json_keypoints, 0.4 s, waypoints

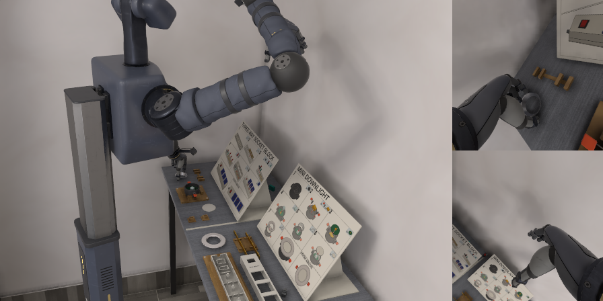R 475 -145 695, 15 1 -99, 99 6 15, 96, tips 15 -12 123, 21 106 124, 4 106 125, -13 107 122, -28 104 102. L 387 414 16, 0 0 -100, -69 -72 0, 40, tips 15 -8 125, 15 -84 126, 6 -44 74, -10 -40 66, -21 -39 59. Base. Camera -387 -1243 1006, 47 77 -43, 86 -51 4
{"right": {"points": [456.7, -146.2, 813.8, 418.0, -148.7, 686.3, 532.4, -141.5, 704.2], "thumb": [15.0, -12.1, 123.1], "index": [21.1, 105.7, 124.2], "middle": [3.9, 106.3, 125.3], "ring": [-12.5, 106.7, 121.6], "little": [-28.2, 104.4, 102.2]}, "left": {"points": [386.5, 414.7, 136.4, 365.7, 392.2, 16.5, 407.4, 436.0, 16.3], "thumb": [15.3, -8.3, 124.7], "index": [14.8, -83.9, 125.6], "middle": [6.3, -43.6, 74.2], "ring": [-9.8, -40.1, 65.9], "little": [-21.3, -39.2, 59.5]}, "base": [0.0, 0.0, 0.000]}

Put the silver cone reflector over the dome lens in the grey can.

{"right": {"points": [456.8, -146.4, 813.8, 418.0, -148.9, 686.3, 532.4, -141.7, 704.1], "thumb": [14.9, -12.0, 123.1]}, "left": {"points": [386.5, 414.8, 136.5, 368.2, 394.8, 16.6, 405.1, 433.5, 16.4], "thumb": [15.3, -11.9, 124.7], "index": [14.8, -77.3, 125.6], "middle": [6.6, -43.7, 73.7], "ring": [-9.8, -40.2, 66.0], "little": [-20.6, -39.5, 58.9]}}
